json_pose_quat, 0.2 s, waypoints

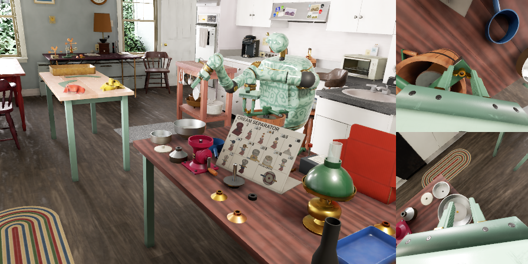R 698 -139 315, 56 -32 -77, -50 -86 -1, 34. L 537 213 227, 0 0 -100, 47 -88 0, 39. Base. Camera 1724 1621 709, -49 -81 -32, -86 51 4
{"right": {"position": [0.698, -0.139, 0.315], "rotation": [0.085, 0.907, -0.247, 0.329], "gripper": 0.034}, "left": {"position": [0.537, 0.213, 0.227], "rotation": [0.002, -0.970, -0.245, 0.000], "gripper": 0.039}, "base": [0.000, 0.000, 0.000]}

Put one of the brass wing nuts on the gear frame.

{"left": {"position": [0.537, 0.212, 0.224], "rotation": [0.002, -0.971, -0.240, 0.000], "gripper": 0.030}}
